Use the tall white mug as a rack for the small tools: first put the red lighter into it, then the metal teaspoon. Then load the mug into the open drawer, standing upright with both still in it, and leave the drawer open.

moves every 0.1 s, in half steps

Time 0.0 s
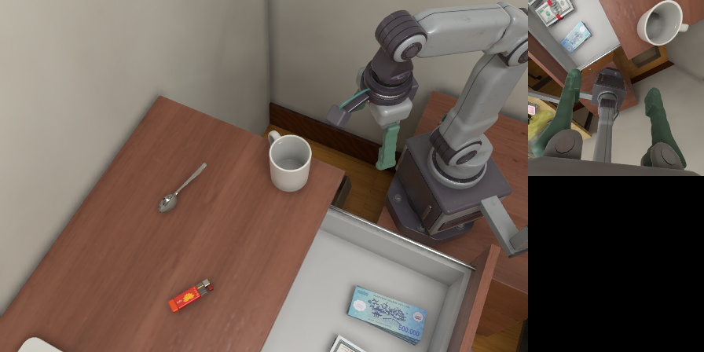C563 R539676355500600501470499595100

R500500500500500500460
R493502496500500500460
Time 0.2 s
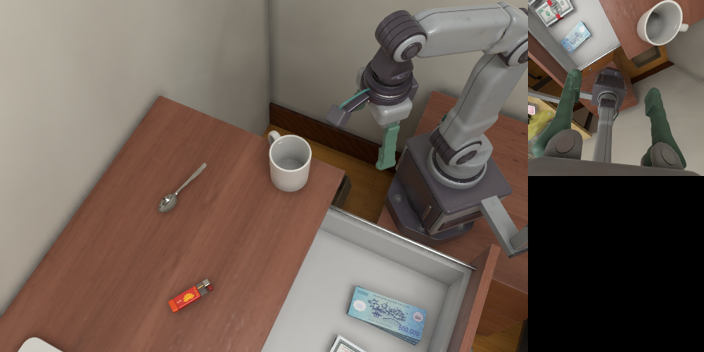C563 R539676355500600501470499595096

R484508491499498502460
R466518480496496505460
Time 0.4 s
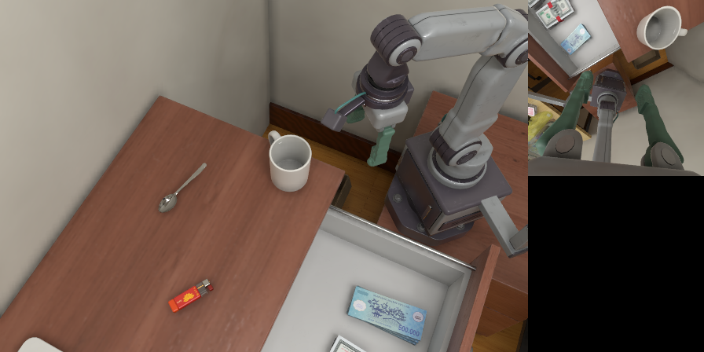C563 R536678354499600500469499595059

R446528467495494509474
R427538454494492511500
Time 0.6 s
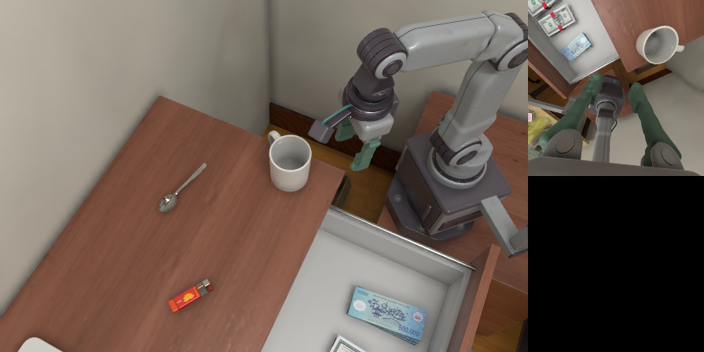C563 R529681349496600498466500594043

R412544447493490515500
R405548443491490516500
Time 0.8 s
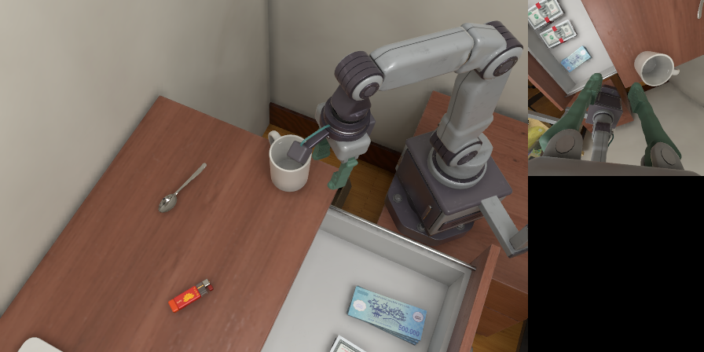C563 R520686343491599495463501593043

R402550440490490518500
R402550440489490520500
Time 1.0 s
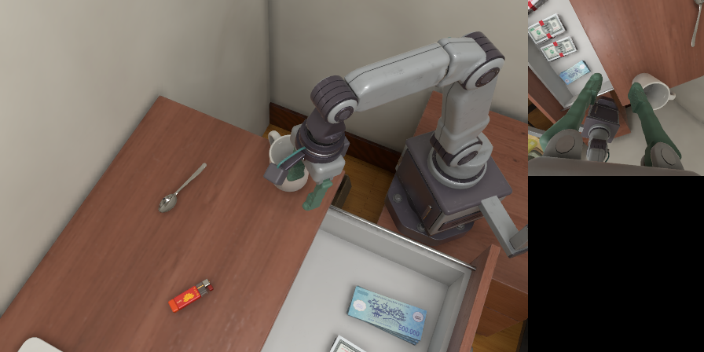C563 R509692337485598491459502591043

R401550442489492522500
R401550442490494524500
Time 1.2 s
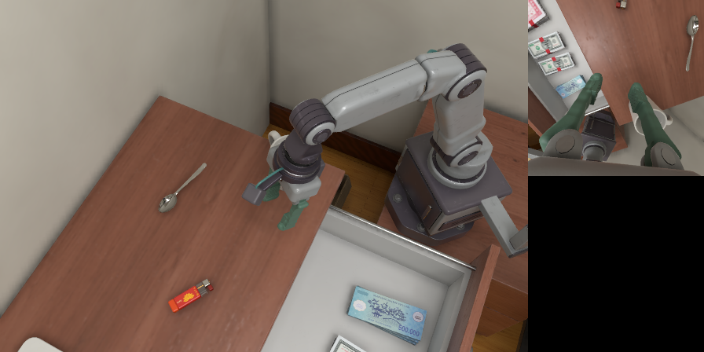C563 R499698330478597487456502590043

R402548440490494524500
R402548440488492523500
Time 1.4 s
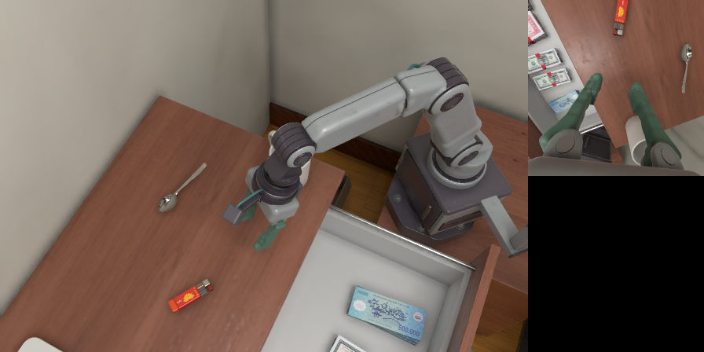C563 R488703323470594483454502589043

R402548440487492525500
R408546446489494526500
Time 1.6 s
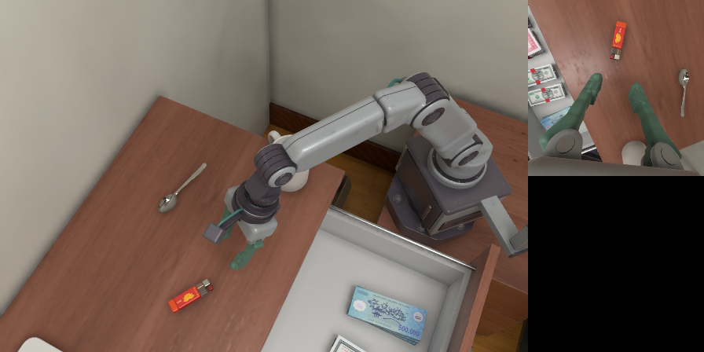C563 R478709317463590478451501587043

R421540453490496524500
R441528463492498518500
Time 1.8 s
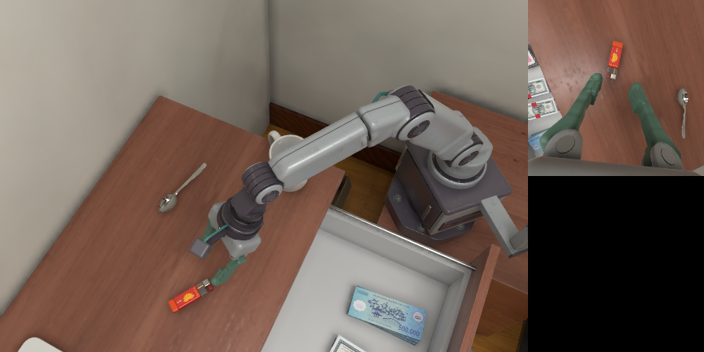C563 R470713312457586474450501587043

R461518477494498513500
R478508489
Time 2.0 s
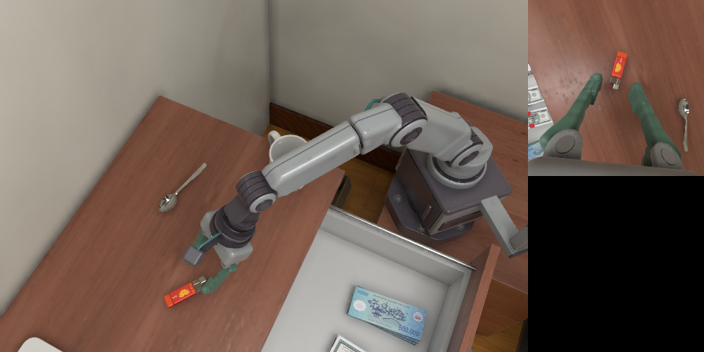C563 R467715310454584472449500586043

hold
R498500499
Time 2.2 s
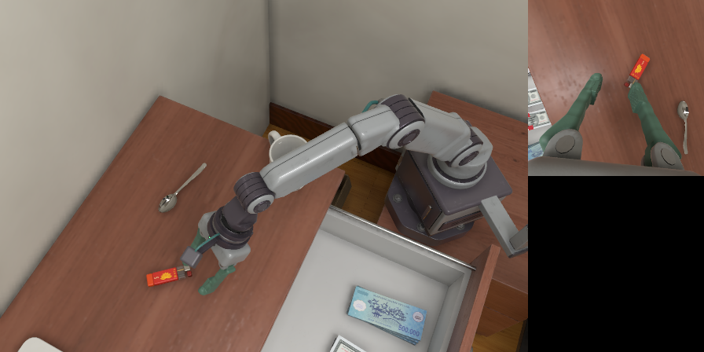C563 R466715310454584472449500586043

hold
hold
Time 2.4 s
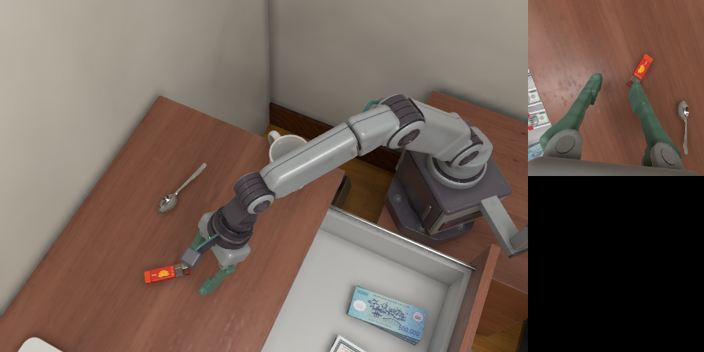C563 R466715310453584472449500586043

hold
R494502506500508500500
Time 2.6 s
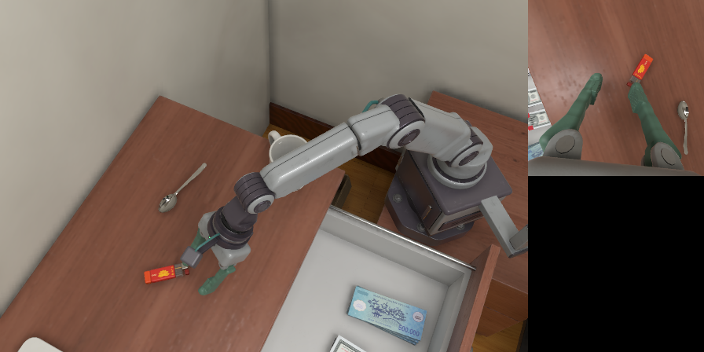C563 R466715310453584473450500587043

R484506511500516500500
R470514520500528500500
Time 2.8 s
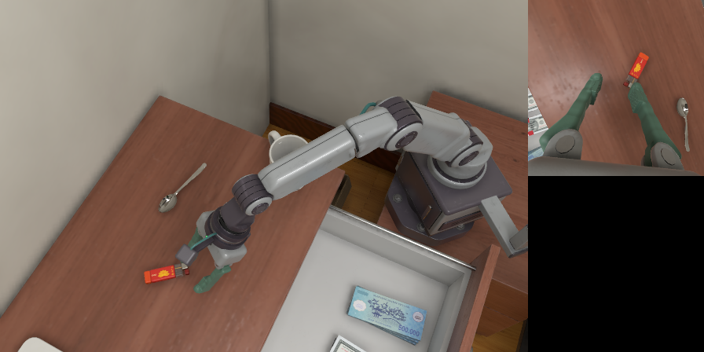C563 R464716311451584476457500590043

R461520527500536500500
R463528523500532500500
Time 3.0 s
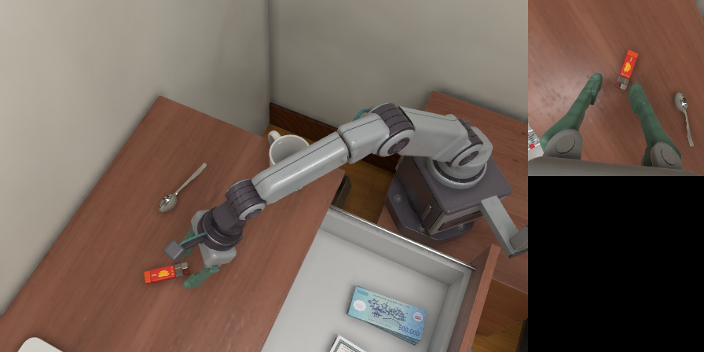C563 R459718314449584483469501595043

R468536515502524501500
R477542505
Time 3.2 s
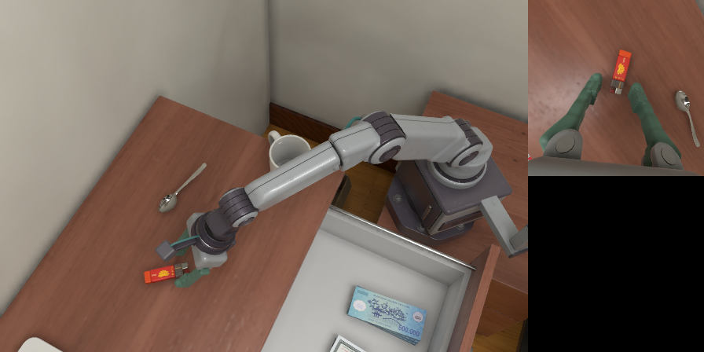C563 R456723316447584488477500597043

R485540499499504502500
R492530499
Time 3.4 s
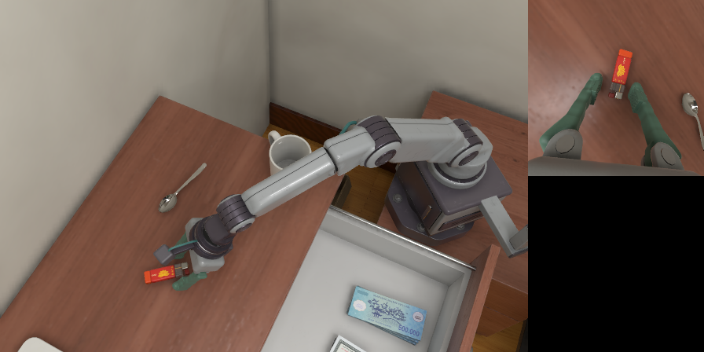C563 R455727315447584488478500597043

R496520499500500500500
R498510499
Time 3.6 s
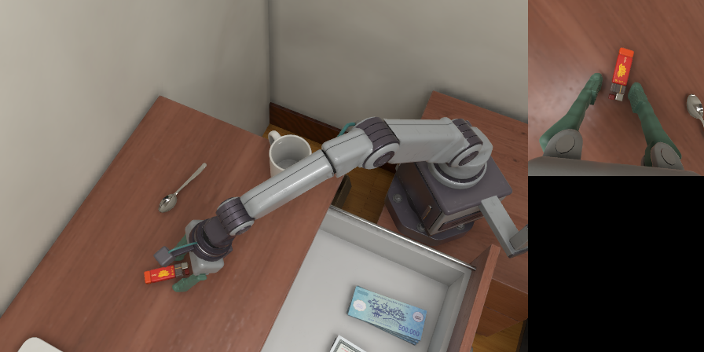C563 R455728315447584488478500597043

R498504499
hold
hold
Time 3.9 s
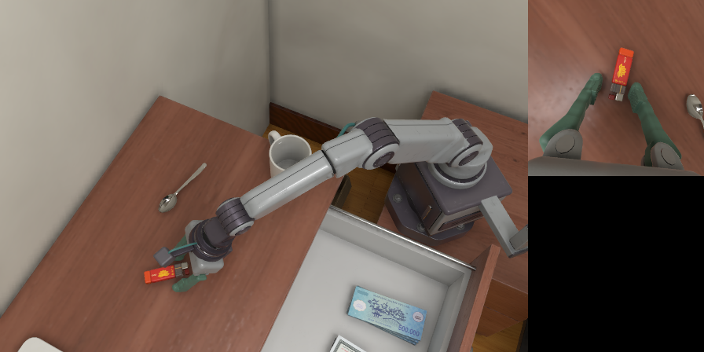C563 R455728315447584488478500597043

R498504499500500500460
R498504499500500500460
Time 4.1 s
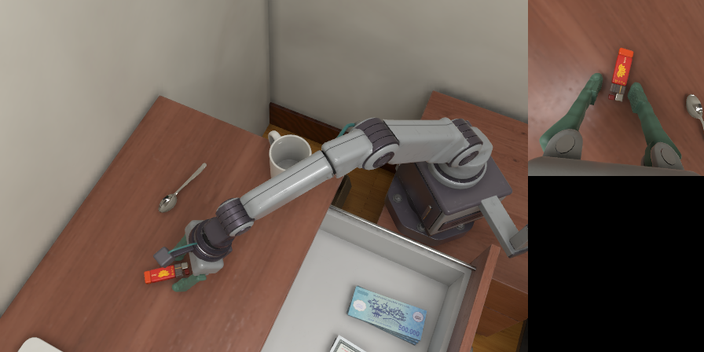C563 R454728315447584488478500598039

R500504500498498499460
R501502498498498499468
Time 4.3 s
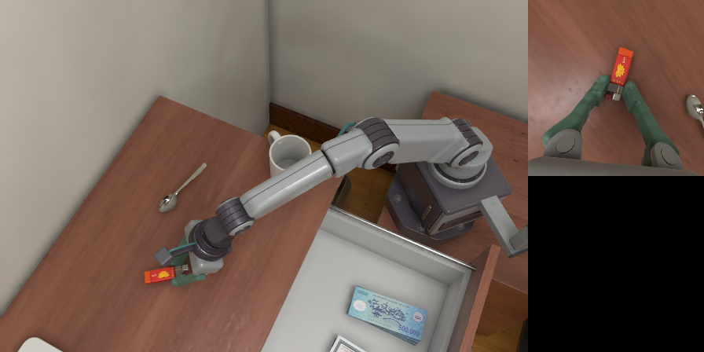C563 R454728316447584487477500597023

R501502498500500500500
hold
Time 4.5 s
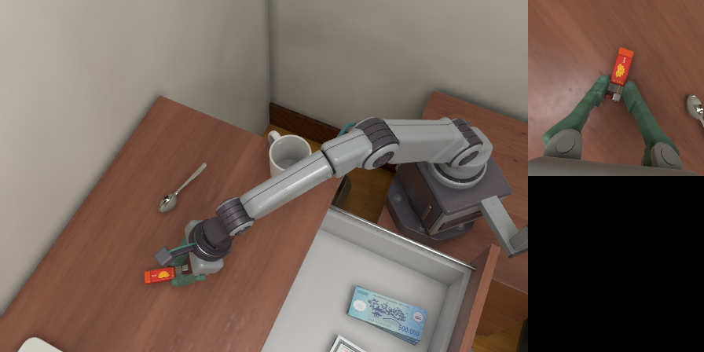C563 R454728315447584488477500597022

R502496501
R504484499
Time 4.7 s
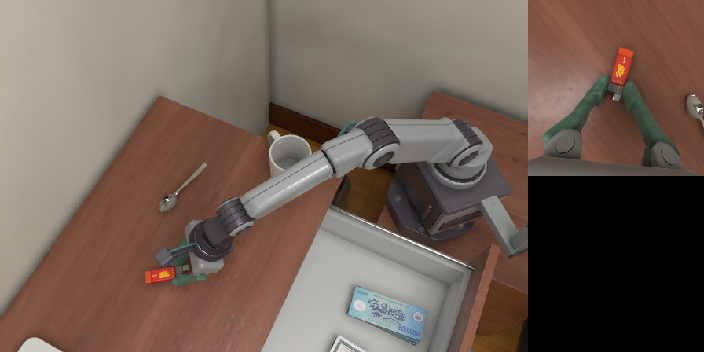C563 R455728315447584488477500597022

R509462505497504497500
R517442512494510494500
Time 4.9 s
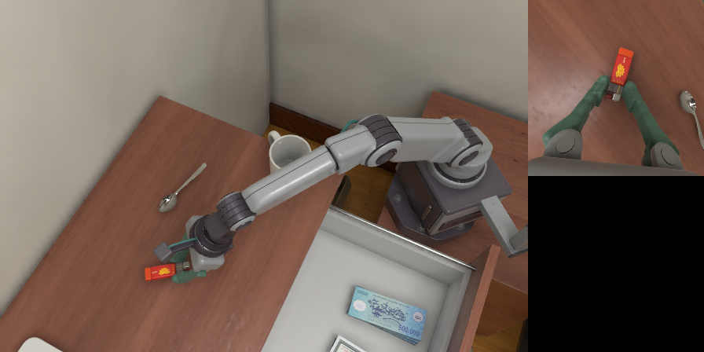C563 R456723316448584488480502598022

R530432525485520489500
R542428537476530484500
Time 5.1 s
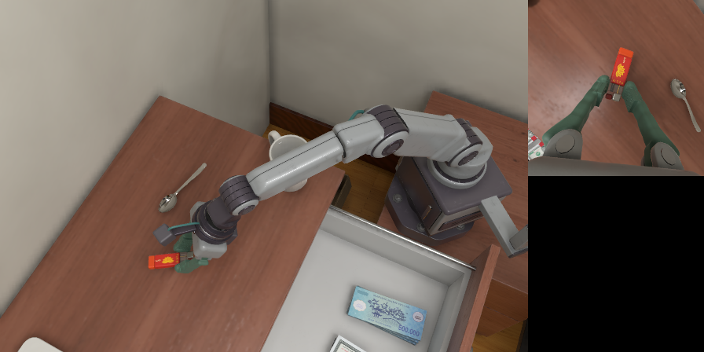C563 R460715319451586486489509599022

R556430548470540475500
R565430553466548470500
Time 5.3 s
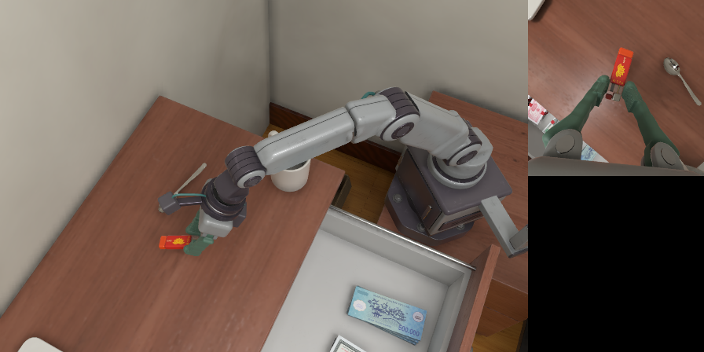C563 R466707325456589484507521597022

R571434559463552466500
R573440560463552465500
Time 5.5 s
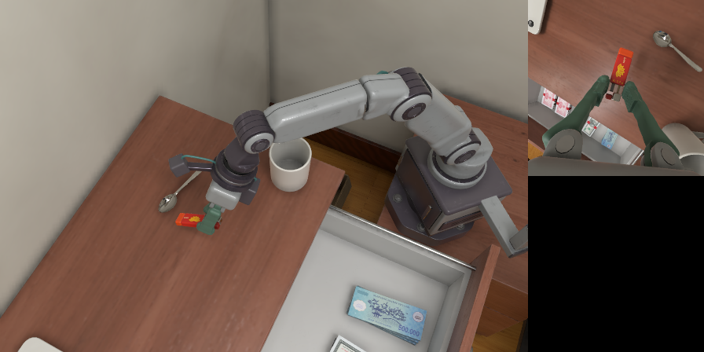C563 R473700332464591479529533590022

R573446560465552461500
R573454560467552460500
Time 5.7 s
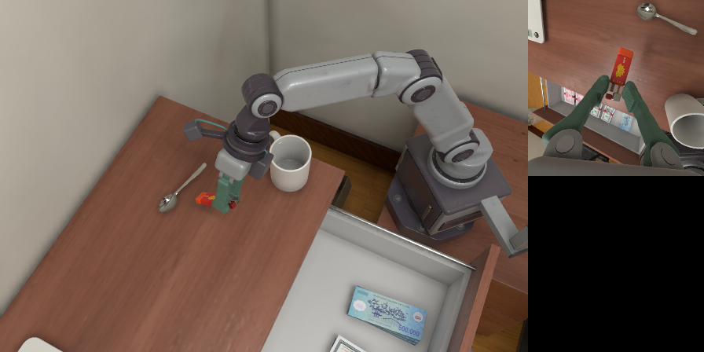C563 R481694338472592473551538577022

R573464558470550458500
R571470558471548454500
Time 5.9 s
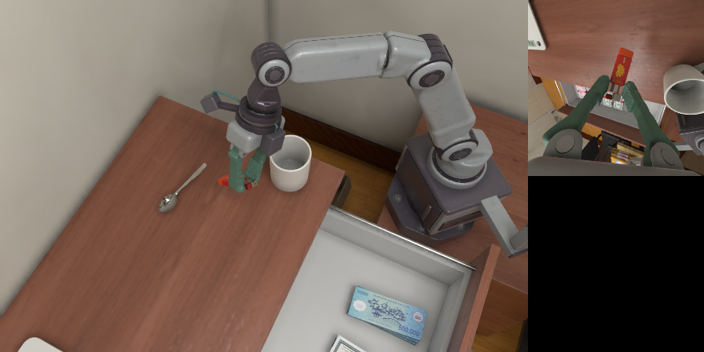C563 R489690345481592467570537562022

R570478557472548451500
R568486554473546449500
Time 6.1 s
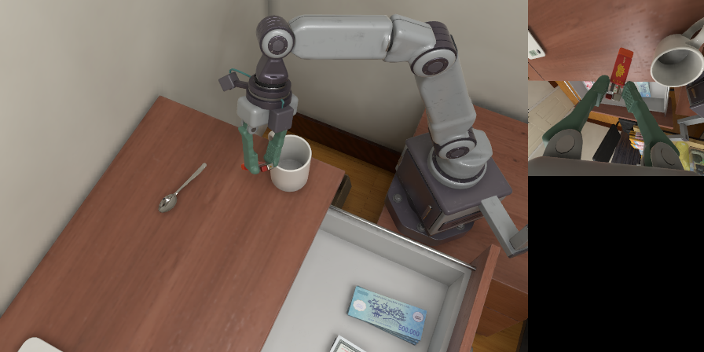C563 R497688351491591459585528544022

R563490551477542450500
R555494544482536454500
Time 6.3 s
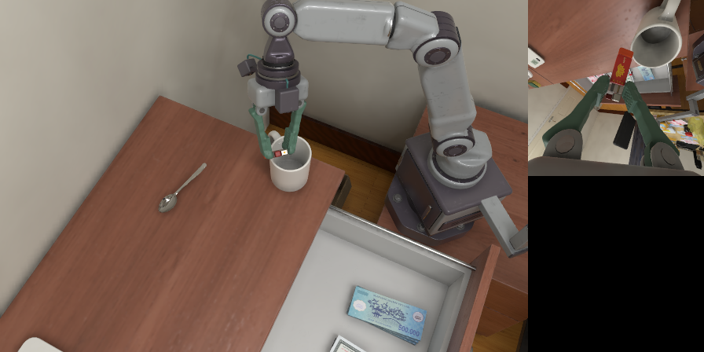C563 R503687356501588452595514528022

R542498533485526463500
R527498522489516475500
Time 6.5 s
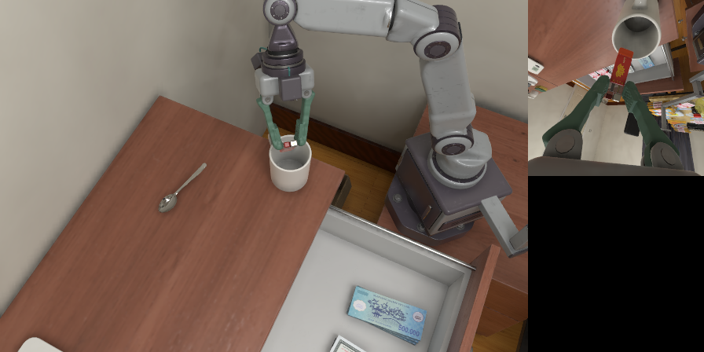C563 R507687359507585447598504519022

R513498511496508486500
R505500504
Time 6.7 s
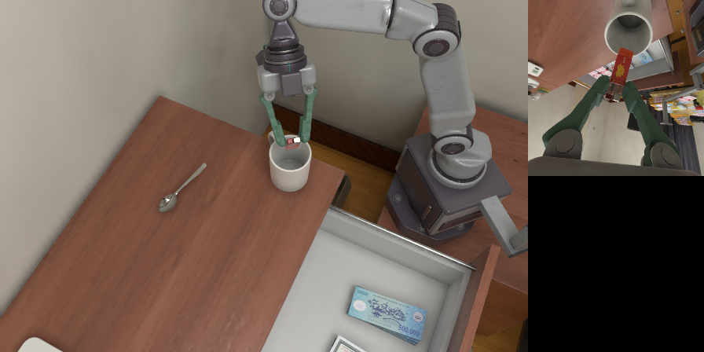C563 R508687360509584446599500517022

hold
R500500500500500500500
hold
R502500501499500504500
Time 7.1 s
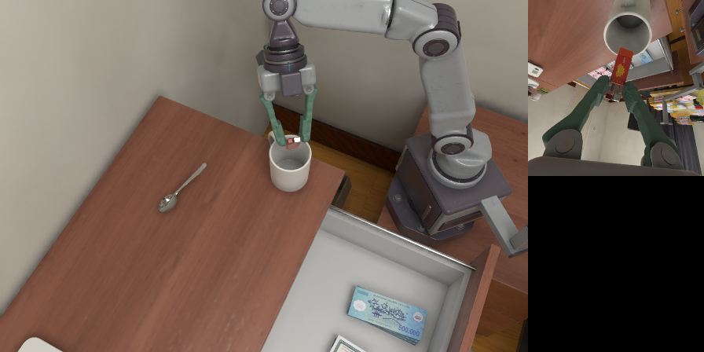C563 R508687360509584447599500517022

R506498502497498508500
R508500503499498510500
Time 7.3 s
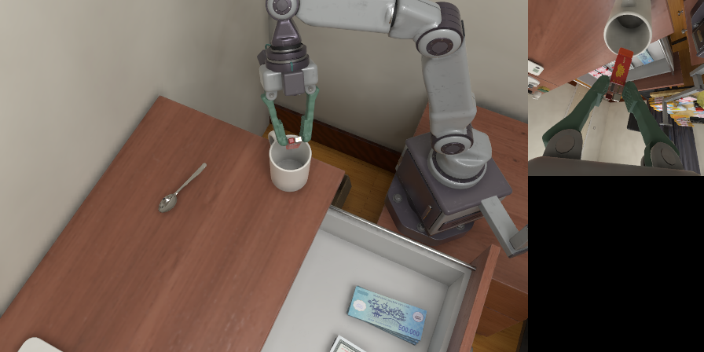C563 R509686360507584446598503517022

R507508504499496508500
R504520506500498506500
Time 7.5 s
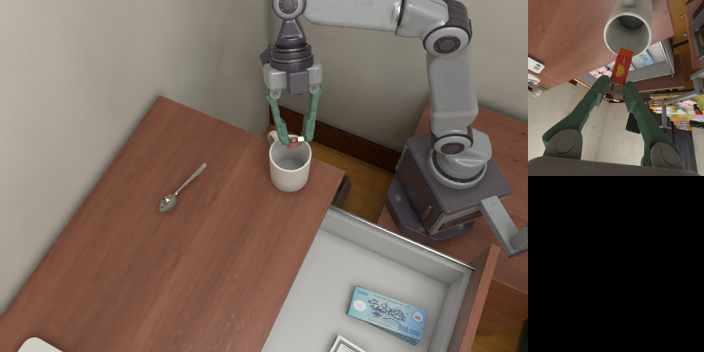C563 R510687361505584446598506519022

R499534508
R499544510
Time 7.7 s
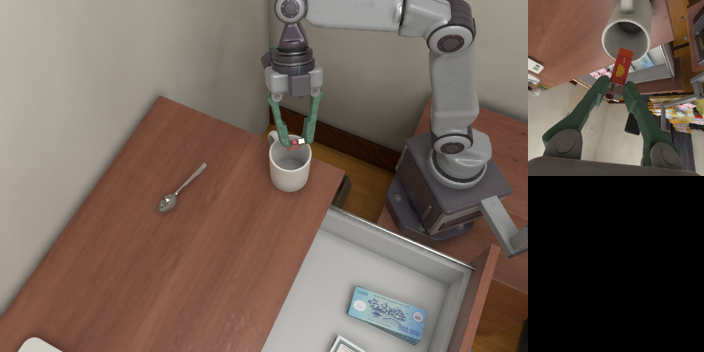C563 R510691362504584445598508519022

R498550512
R496550511
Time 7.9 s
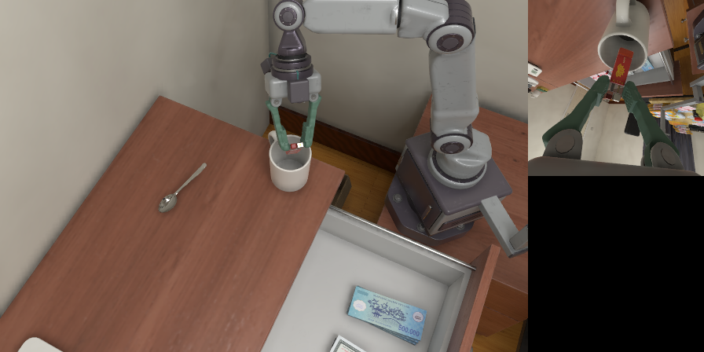C563 R510696363504584445598507519022

R497546509
R499538508
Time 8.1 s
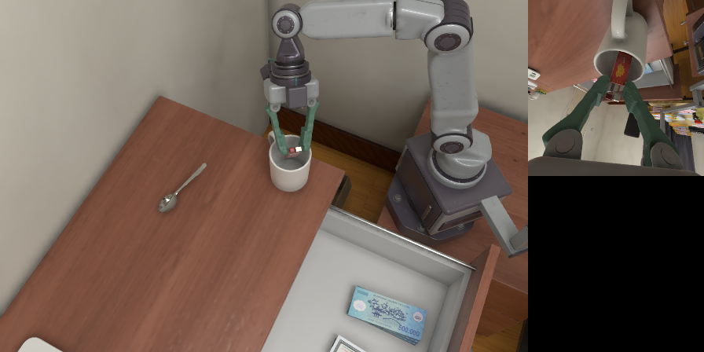C563 R509701364504584445598507519022

R500524506
R499512502
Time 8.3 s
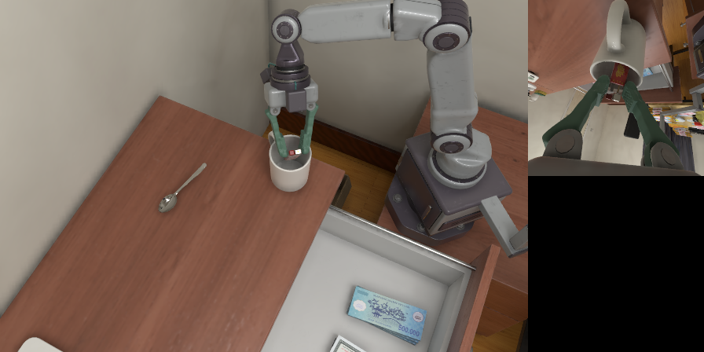C563 R510704365504584446598507519022

hold
R500502500
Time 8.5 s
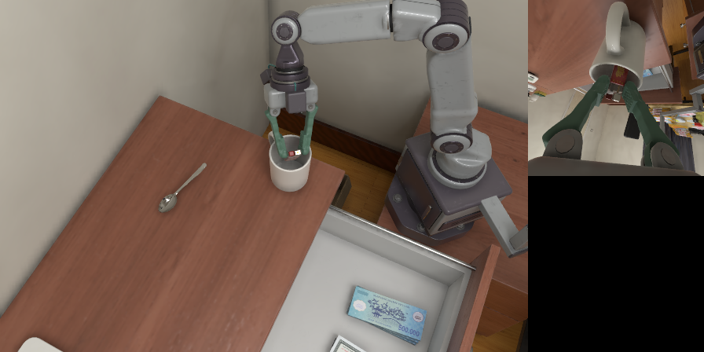C563 R509705365504584446598507519022

hold
hold
R500500500500500500510
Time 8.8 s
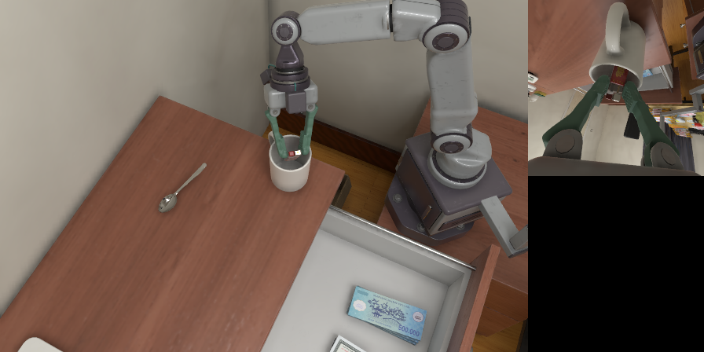C563 R509705365504584446598507519022

hold
hold
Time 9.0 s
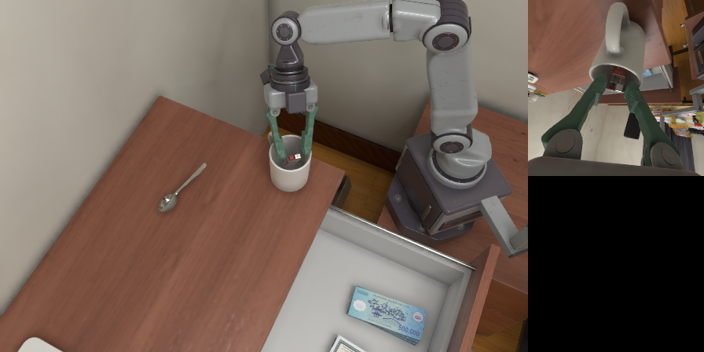C563 R509705365504584446598507519032

hold
R499492502
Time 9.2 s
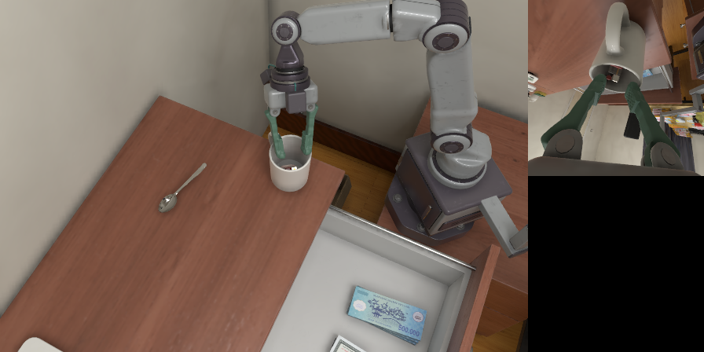C563 R509705365504584446598507519032

R500480506
R491466509500504500500
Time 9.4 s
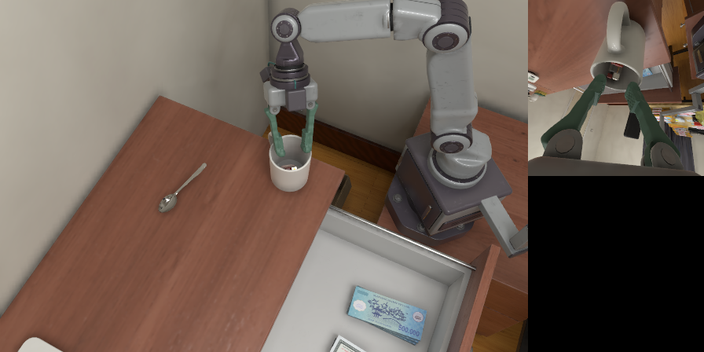C563 R509703365504584446598507519032

R475458511502510501500
R451466507504522501500
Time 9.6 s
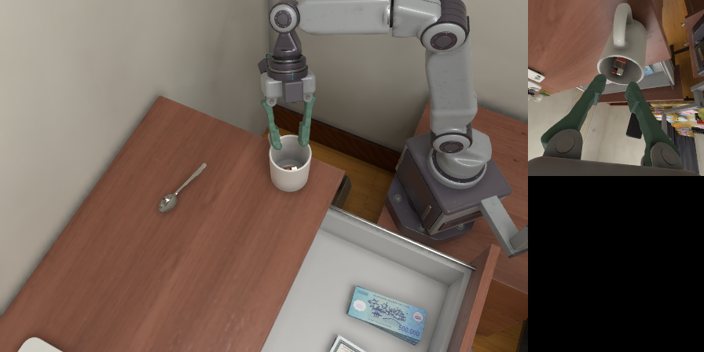C563 R507698367502584446599508515032

R422488501504536501500
R396510495503546499500
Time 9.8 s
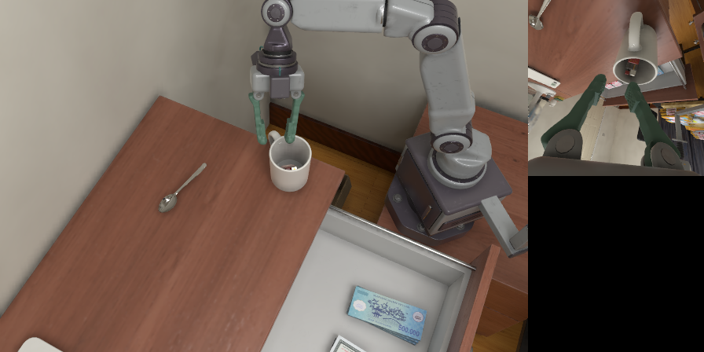C563 R499697367495585448600508503032

R382526494501554498500
R378540493499556497500
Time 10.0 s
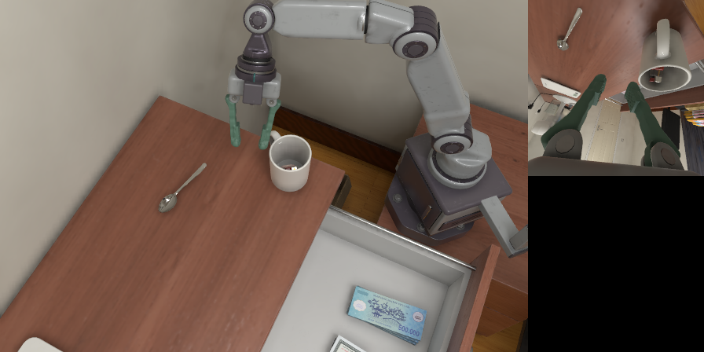C563 R486699366486586450598506483032

R380550494495556496500
R390552495493552496500
